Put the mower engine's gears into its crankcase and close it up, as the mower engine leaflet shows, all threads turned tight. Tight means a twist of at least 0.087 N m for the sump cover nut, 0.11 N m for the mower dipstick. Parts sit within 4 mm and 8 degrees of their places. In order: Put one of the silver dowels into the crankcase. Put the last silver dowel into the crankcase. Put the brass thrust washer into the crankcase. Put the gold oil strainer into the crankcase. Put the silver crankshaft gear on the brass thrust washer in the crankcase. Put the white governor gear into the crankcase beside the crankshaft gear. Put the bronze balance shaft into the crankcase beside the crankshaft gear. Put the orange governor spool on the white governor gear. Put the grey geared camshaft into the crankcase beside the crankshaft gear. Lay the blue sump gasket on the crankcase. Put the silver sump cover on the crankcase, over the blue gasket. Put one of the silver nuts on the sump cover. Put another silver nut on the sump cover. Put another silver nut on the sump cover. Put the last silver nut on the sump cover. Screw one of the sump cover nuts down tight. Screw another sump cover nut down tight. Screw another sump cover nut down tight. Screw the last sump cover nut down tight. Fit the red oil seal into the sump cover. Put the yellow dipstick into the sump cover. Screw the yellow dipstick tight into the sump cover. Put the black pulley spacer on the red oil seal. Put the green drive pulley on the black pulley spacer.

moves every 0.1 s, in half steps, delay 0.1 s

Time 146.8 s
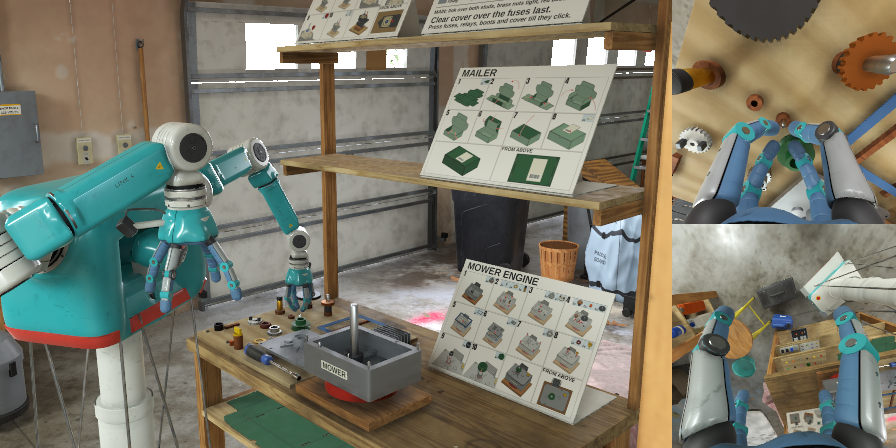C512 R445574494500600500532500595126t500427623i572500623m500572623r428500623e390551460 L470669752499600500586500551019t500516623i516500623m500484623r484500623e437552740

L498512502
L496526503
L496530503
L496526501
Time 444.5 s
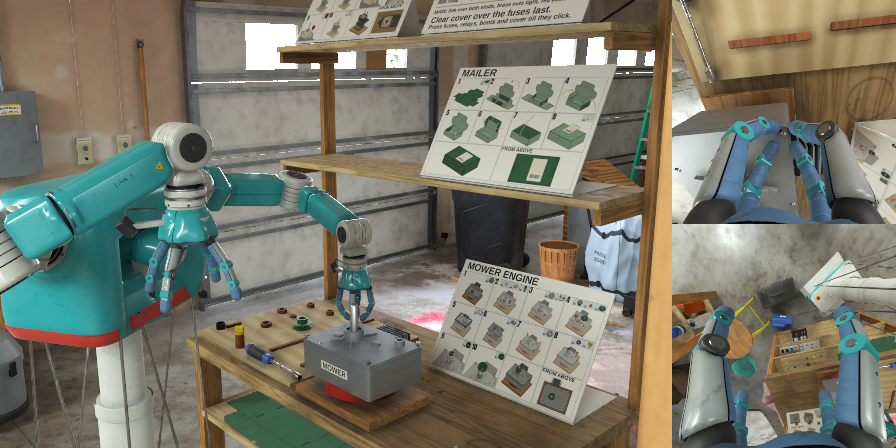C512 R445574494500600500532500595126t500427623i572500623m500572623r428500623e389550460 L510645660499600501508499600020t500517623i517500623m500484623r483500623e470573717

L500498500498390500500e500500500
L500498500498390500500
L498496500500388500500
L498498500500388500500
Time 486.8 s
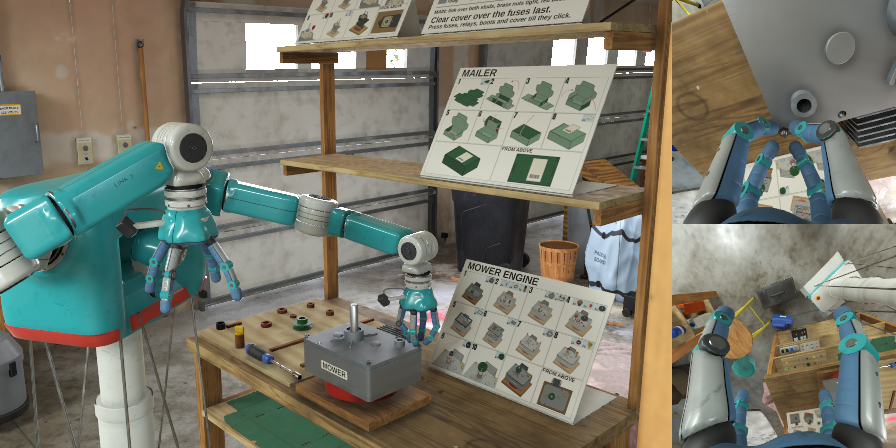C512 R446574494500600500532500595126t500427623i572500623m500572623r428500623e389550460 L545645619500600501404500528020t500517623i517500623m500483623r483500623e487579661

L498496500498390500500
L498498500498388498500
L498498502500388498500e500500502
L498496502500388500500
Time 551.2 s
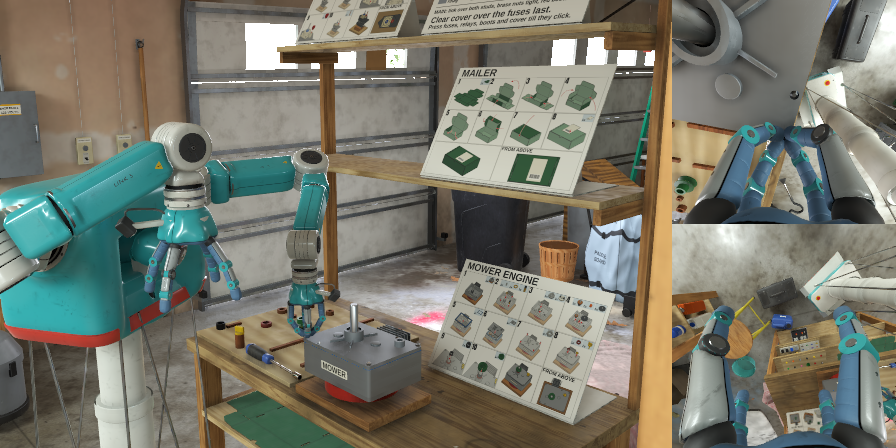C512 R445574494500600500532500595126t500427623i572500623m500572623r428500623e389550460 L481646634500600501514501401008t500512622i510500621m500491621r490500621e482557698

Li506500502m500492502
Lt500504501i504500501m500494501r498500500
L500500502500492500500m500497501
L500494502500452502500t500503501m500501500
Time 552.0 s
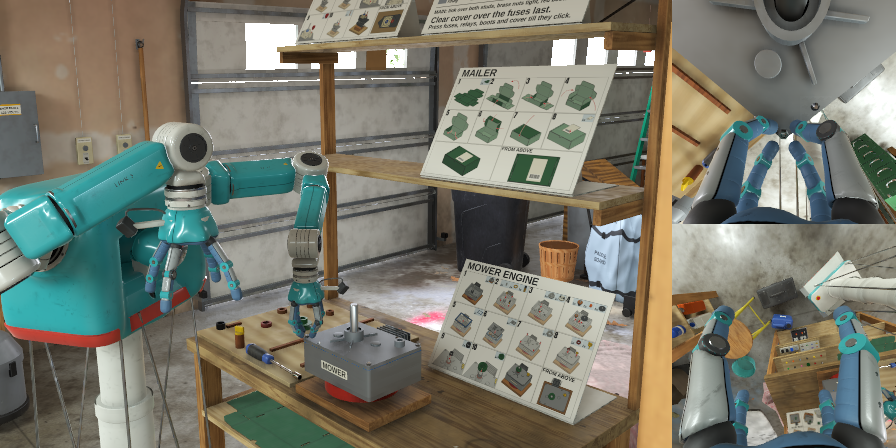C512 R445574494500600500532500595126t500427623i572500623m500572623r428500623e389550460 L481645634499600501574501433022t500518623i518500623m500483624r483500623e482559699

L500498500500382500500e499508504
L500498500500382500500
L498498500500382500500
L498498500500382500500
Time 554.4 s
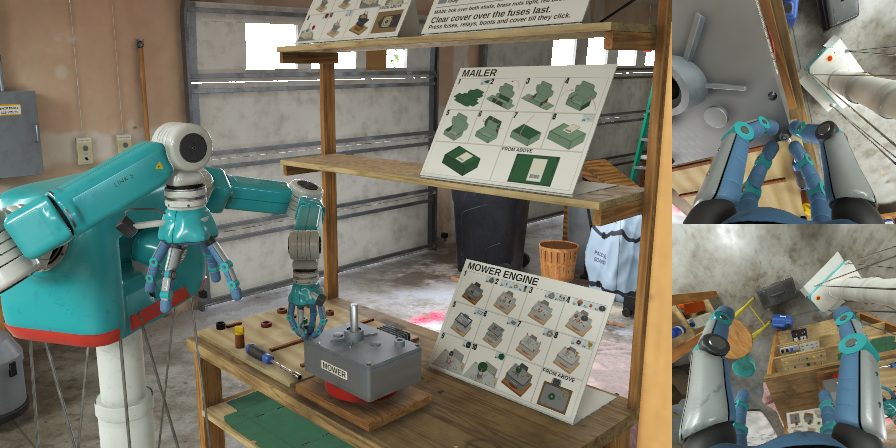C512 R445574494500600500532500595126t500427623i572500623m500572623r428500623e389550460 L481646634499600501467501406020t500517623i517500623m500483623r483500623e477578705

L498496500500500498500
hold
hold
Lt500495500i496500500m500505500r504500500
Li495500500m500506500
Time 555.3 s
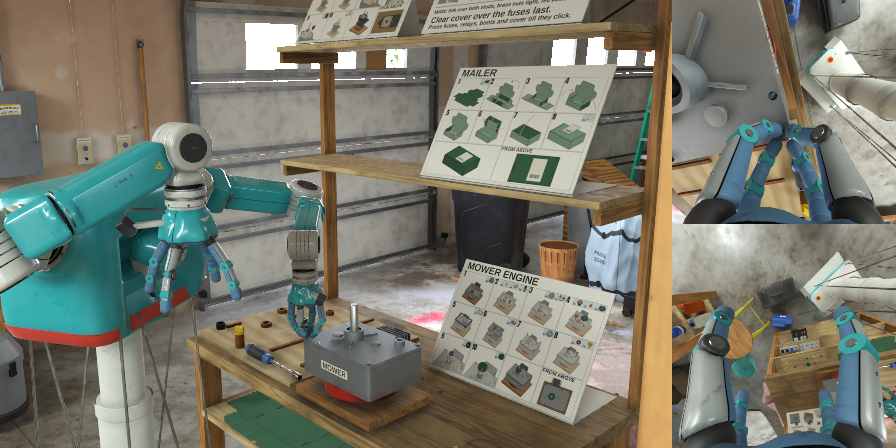C512 R445574494500600500532500595126t500427623i572500623m500572623r428500623e389550460 L481646634500600501467501406009t500511623i512500623m500488624r487500624e477578705

Lt500500499i494500499m500501499r506500499
Lt500494497i493500496m500508495r506500496
Lt500490494i488500492m500514491r512500492
Lt500486492i483500488m500519488r517500488
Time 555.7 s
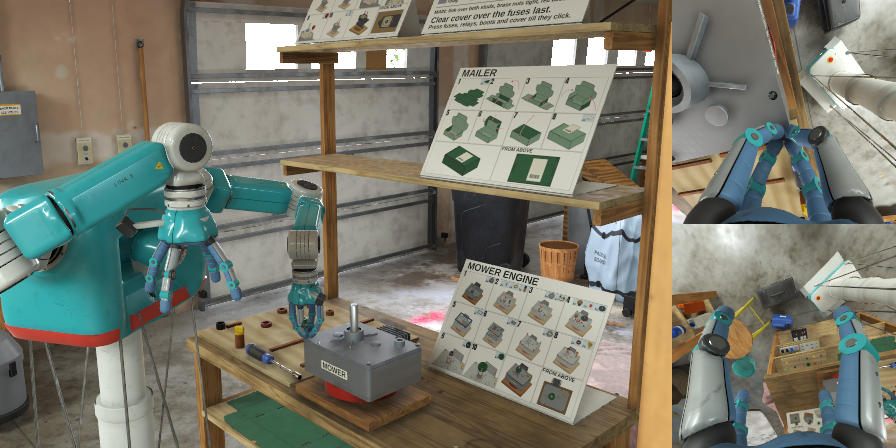C512 R445574494500600500532500595126t500427623i572500623m500572623r428500623e389550460 L481645634500600501467501406006t500509624i509500624m500490624r490500624e477578705

L498500502500508500500t500491495i489500493m500512493r511500493
L498504502500546502500t500495497i492500495m500510495r509500495
L500506500500588502500t500494497i490500495m500511494r510500495
L500508500500608502500t500498501i503500501m500498501r497500501e507484494
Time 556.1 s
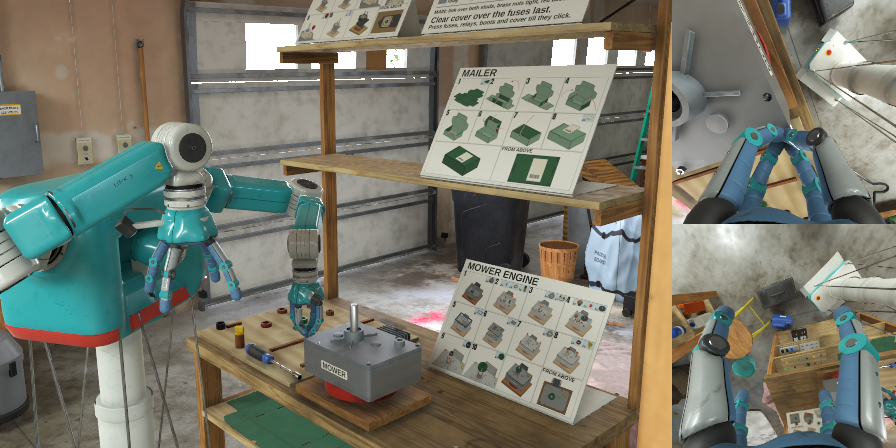C512 R445574494500600500532500595126t500427623i572500623m500572623r428500623e389550460 L481645634500600501446500416000t500505622i507500622m500493622r492500622e477577705

L500510502500612500500
L500510502500610500500t500498501i502500501
L499512504500610500500t500500499i495500498m500504498r504500499
L501512504500612500500t500497498i490500495m500509496r509500496
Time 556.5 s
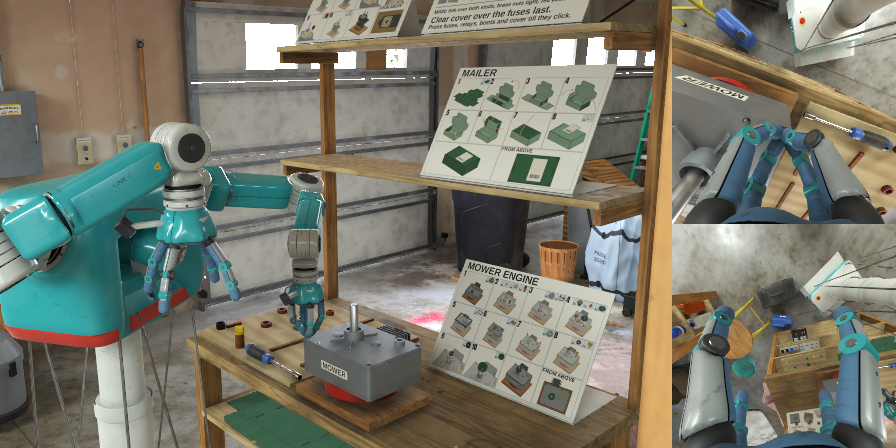C512 R445574494501600500532500595126t500427623i572500623m500572623r428500623e389550460 L481645634499600500402499482000t500504622i510500623m500491623r489500622e478573704

L501512504502612500500t500497497i489500494m500510495r510500495e505490495
L501512504502612500500t500496498i491500495m500508496r508500496e506486491
L501512504500612500500i490500495m500508496r509500496
L501512504500612500500t500494497i489500494m500509495r511500495
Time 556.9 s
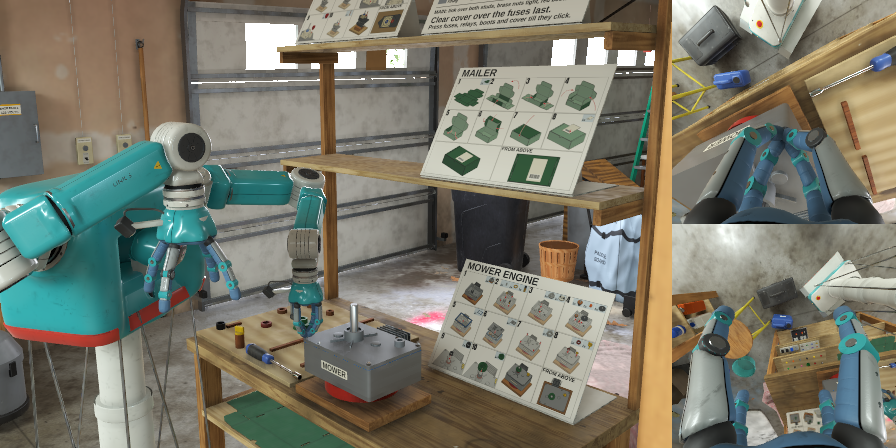C512 R445574494501600500532500595126t500427623i572500623m500572623r428500623e389550460 L481645634499600500421499561000t500505622i508500622m500493622r491500622e479570703

L502512502500610500500t500493496i488500493m500511494r512500494
L502512502500612500500i486500492m500512493r513500493
L502512502500612500500t500492495i485500491m500513492r514500492
L502512502500610500500e505490493
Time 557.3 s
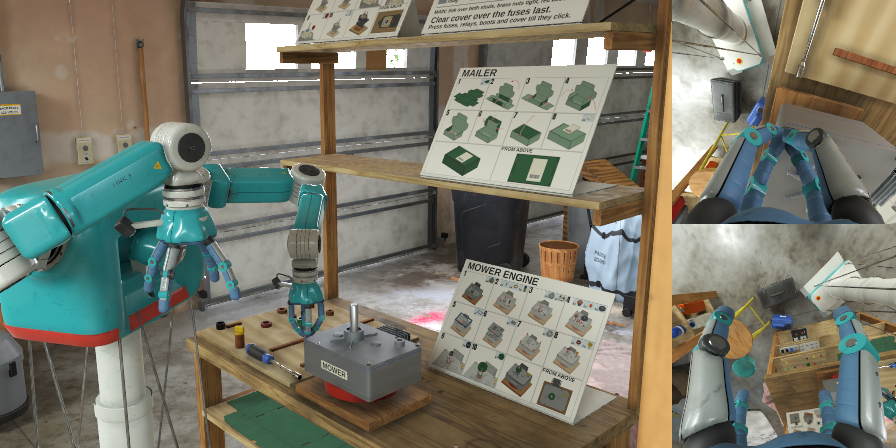C512 R445574494501600500532500595126t500427623i572500623m500572623r428500623e389550460 L481645634499600500493500600000t500505622i508500622m500494622r492500622e480567703

L502512500500610500500e506488491
L502512500500612500500
L502512500500612500500
L502512500500612500500
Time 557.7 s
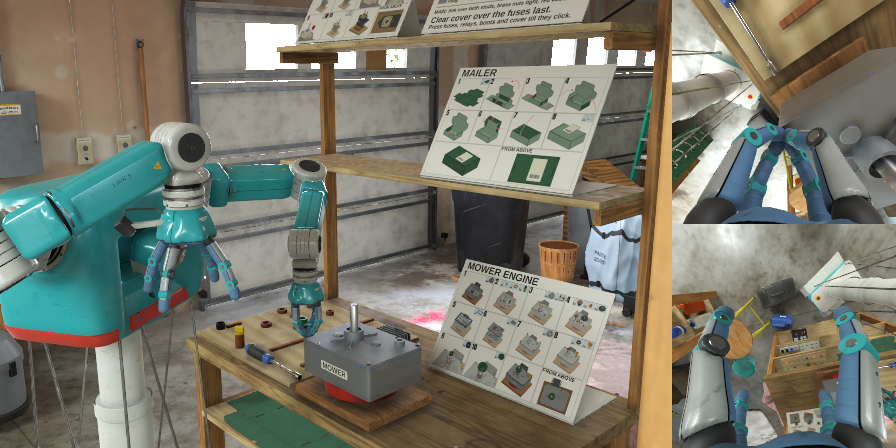C512 R445574494501600500532500595126t500427623i572500623m500572623r428500623e389550460 L481645635499600500568501573000t500505621i508500622m500494622r492500622e481564701

L500512500500612500500
L500512500500612500500e505492493
L500512500500612500500e506490491
L500512500500612500500e504494491
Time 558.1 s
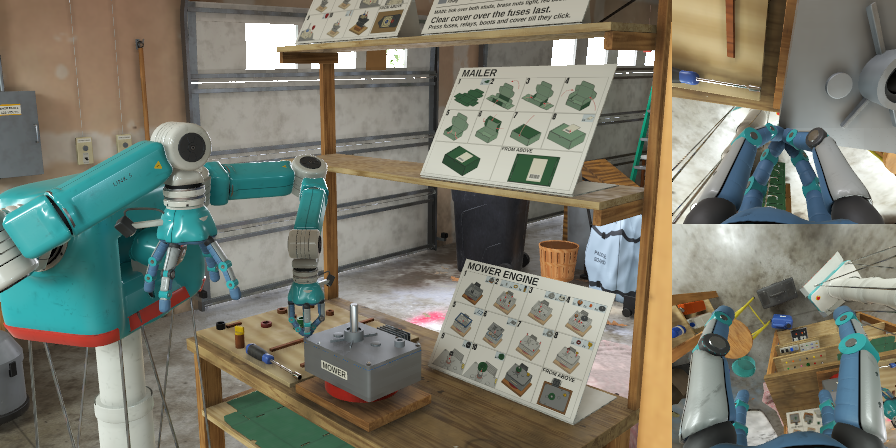C512 R445574494501600500532500595126t500427623i572500623m500572623r428500623e389550460 L481645635499600501600501498000t500505621i508500622m500494622r492500622e481561700

L500512498498612500500e504494489
L500512498498612500500
L500512498500612500500
L500512498500612500500
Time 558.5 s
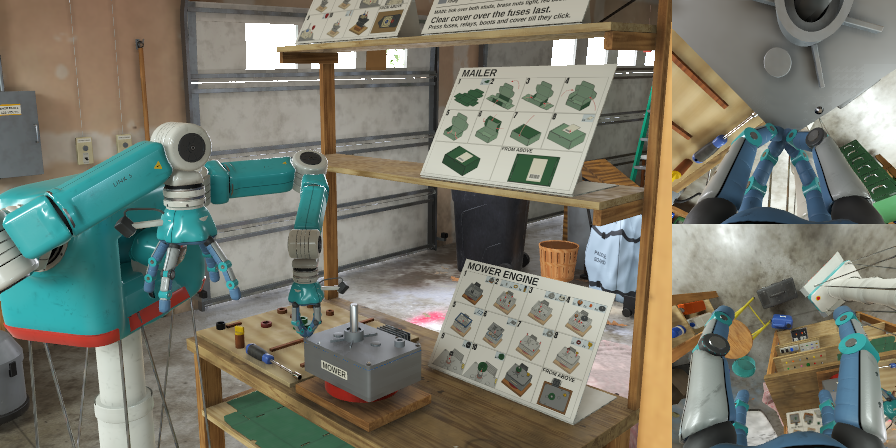C512 R445574494501600500532500595126t500427623i572500623m500572623r428500623e389550460 L481645635499600500566501425000t500505621i508500622m500493621r492500622e482558699

L498512500500604500500
L498512500500566500500t500491495i485500491m500514492r514500492
L498512500500524502500
hold
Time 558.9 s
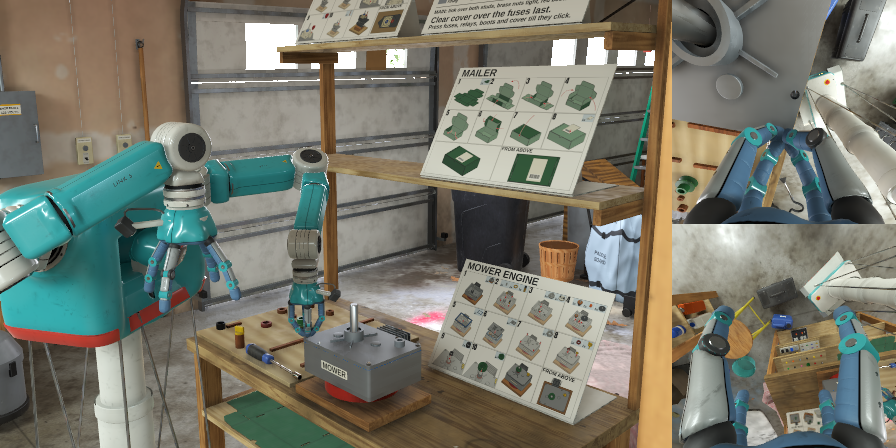C512 R445574494501600500532500595126t500427623i572500623m500572623r428500623e389550460 L481645635500600501512501401000t500505621i508500622m500493622r492500622e482556698

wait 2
Lt500496497i490500494m500508495r509500495
Lt500505500i501500498m500498499r499500499
Lt500511501i508500500m500491501r492500501
Lt500512502i509500501m500489502r491500502
Lt500513504m500488504r491500503
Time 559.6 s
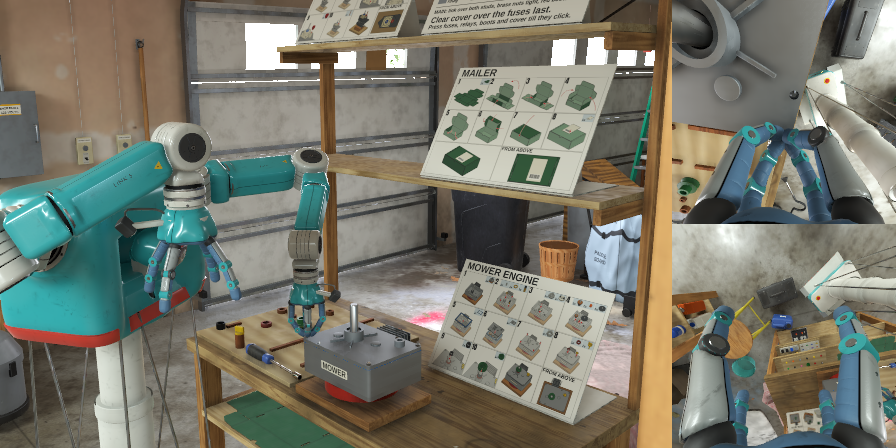C512 R445574494500600500532500595126t500427623i572500623m500572623r428500623e389550460 L481646635499600500512501401001t500507620i510500621m500492620r490500621e482556698

Lt500505501m500487505r495500501
Lt500504502m500495502r498500501
L498502500500494500500t500504502i504500502m500495502
L498496500500454500500m500501500r501500500
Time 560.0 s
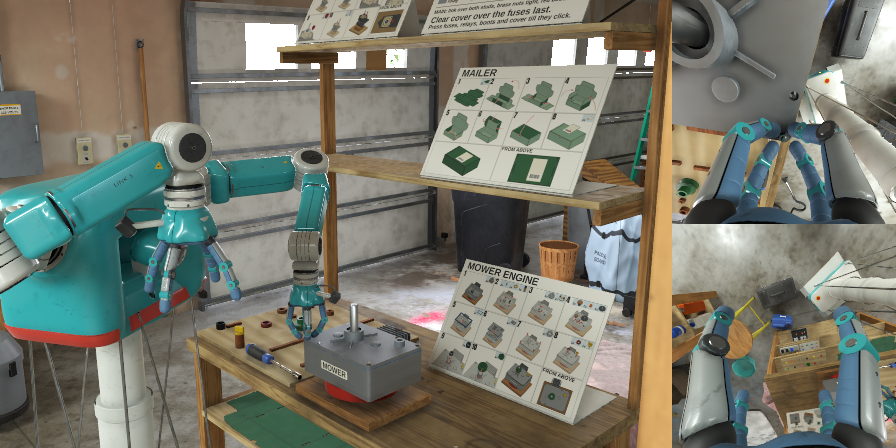C512 R445574494500600500532500595126t500427623i572500623m500572623r428500623e389550460 L481646634499600500512501401020t500515622i514500622m500482623r483500623e482557697

L498488502500412500500i504500502
L498490502500394500500t500503501
L498494500500390502500t500499500i500500499e499504504
L498496500500390502500i499500500
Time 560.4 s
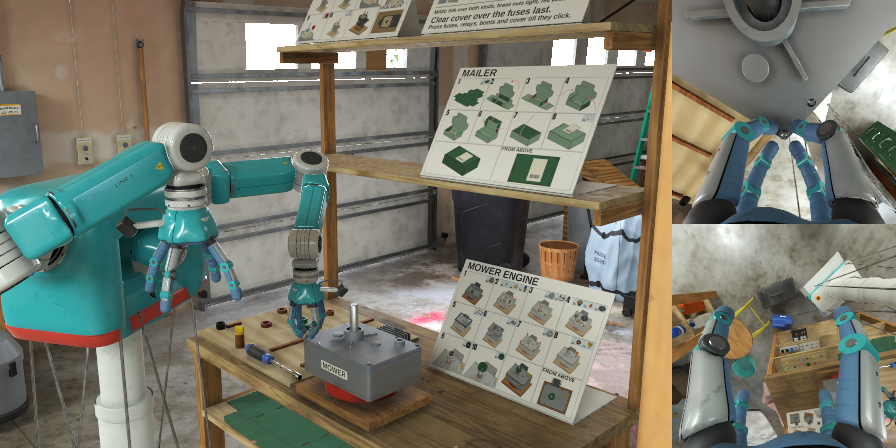C512 R446574494500600500532500595126t500427623i572500623m500572623r428500623e389550460 L481645635499600500561501421023t500519624i518500624m500482623r483500623e482558699

L500498500502388500500
L498498500502388500500i499500500
L498498500500390500500
L498498500500390500500
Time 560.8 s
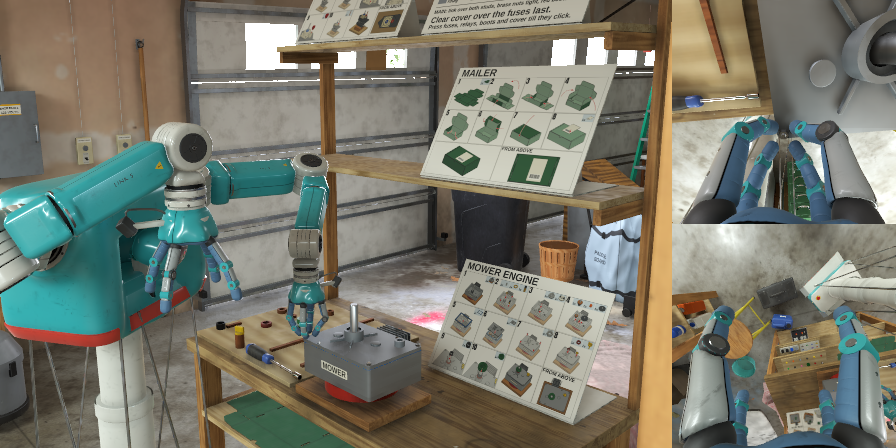C512 R445574494500600500532500595126t500427623i572500623m500572623r428500623e389550460 L481645635499600501600501493021t500517624i517500624m500483623r483500623e481560700

L498498500500390500500e498510502
L500498500500390500500
L500498500500390500500
L498498500500390500500
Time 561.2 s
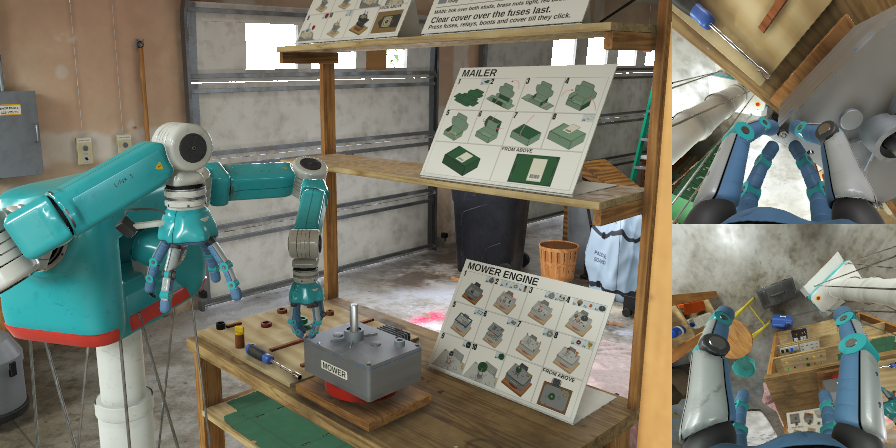C512 R445574494500600500532500595126t500427623i572500623m500572623r428500623e389550460 L481645635499600500572500569021t500517624i517500623m500483623r483500623e481563701

L498498500500390502500e498510502
L498496500500390502500
L498496500500390500500
L498498500500390500500
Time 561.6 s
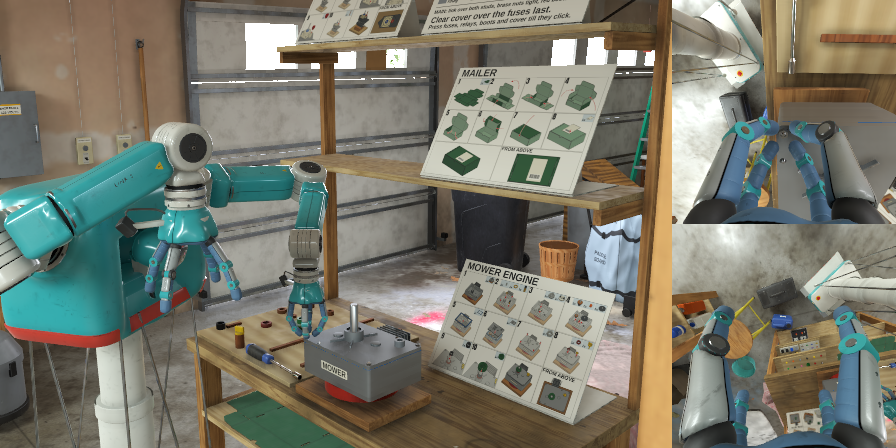C512 R445574494500600500532500595126t500427623i572500623m500572623r428500623e389550460 L481645635499600500497500600021t500517624i517500623m500483623r483500623e480565702

L498498500500388500500e498510500
L500498500500390500500
L500498500500390500500
L498498500500390502500
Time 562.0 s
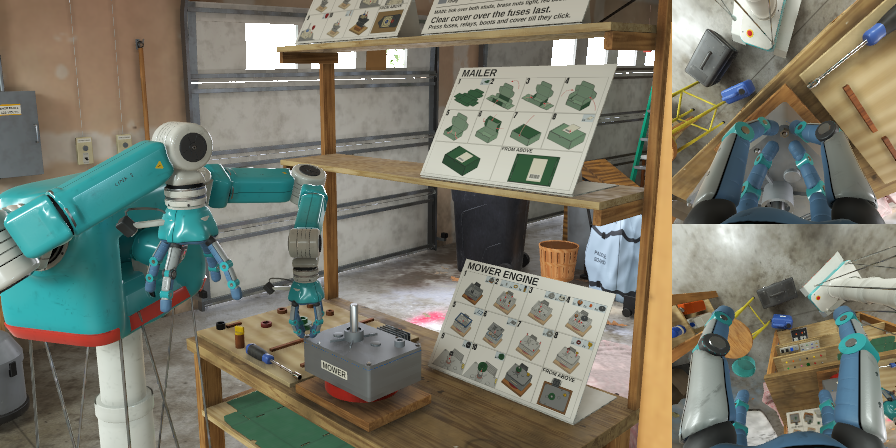C512 R445574494501600500532500595126t500427623i572500623m500572623r428500623e389550460 L481645634499600500424499565021t500517624i517500623m500483623r483500623e480568703

L498498500500388502500
L498498502502388500500e498510502
L498498502502390500500
L498496500500390500500
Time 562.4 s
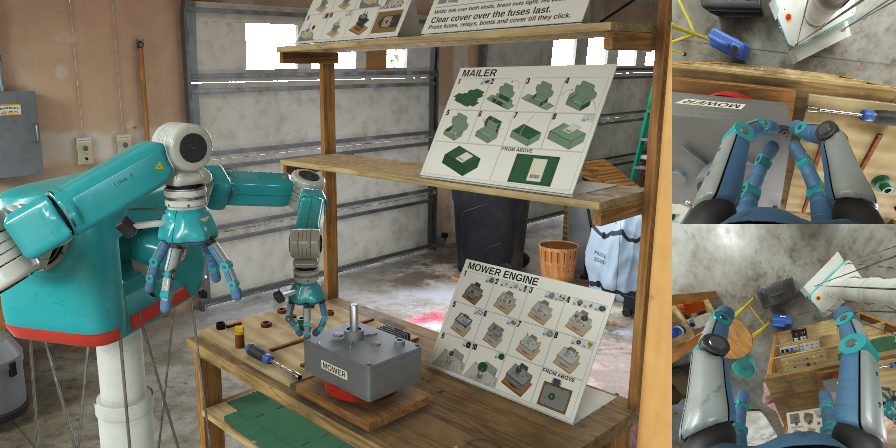C512 R445574494500600500532500595126t500427623i572500623m500572623r428500623e389550460 L481645635499600501401499487021t500517624i517500623m500483623r483500623e479571704

L498498500500390500500
L498502500500388500500
L498504500500398500500e496512503
L498502500500436500500
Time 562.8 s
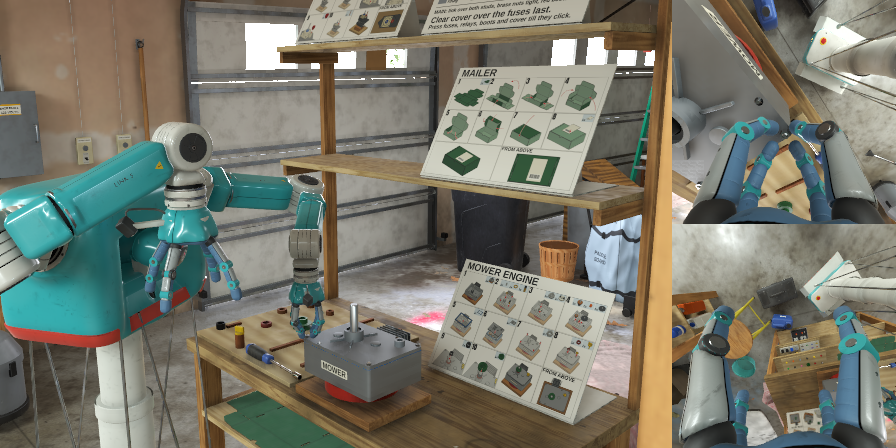C512 R445574494500600500532500595126t500427623i572500623m500572623r428500623e389550460 L481645635499600500444500417021t500517624i517500623m500483623r483500623e478575705

hold
hold
hold
Lt500494500i495500500m500506500r506500500
hold
